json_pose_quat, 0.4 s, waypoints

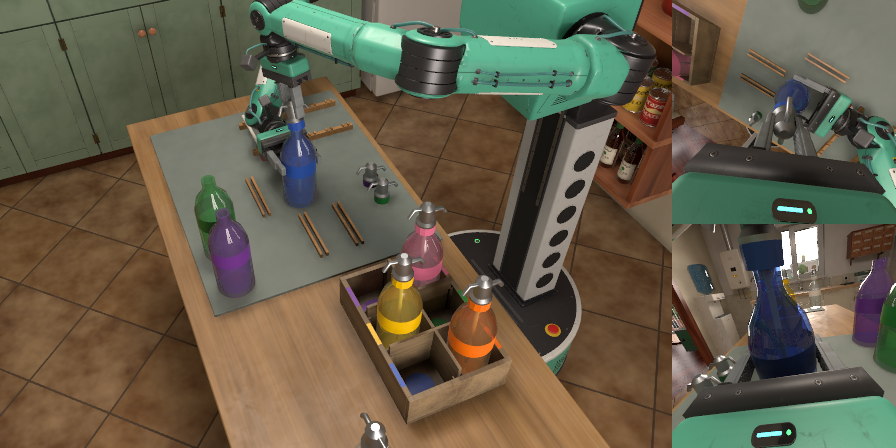R 602 -70 121, -6 100 1, 100 6 2, 78. L 600 -86 256, -6 22 -97, 28 -93 -23, 27. Base. Camera 979 984 1055, -28 -64 -71, -91 42 -2
{"right": {"position": [0.602, -0.070, 0.121], "rotation": [0.514, -0.478, -0.514, -0.493], "gripper": 0.078}, "left": {"position": [0.600, -0.086, 0.256], "rotation": [0.114, -0.983, -0.142, 0.012], "gripper": 0.027}, "base": [0.000, 0.000, 0.000]}

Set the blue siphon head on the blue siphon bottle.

{"right": {"position": [0.602, -0.070, 0.122], "rotation": [0.517, -0.477, -0.510, -0.495], "gripper": 0.068}, "left": {"position": [0.598, -0.079, 0.251], "rotation": [0.041, -0.991, -0.127, 0.004], "gripper": 0.000}}
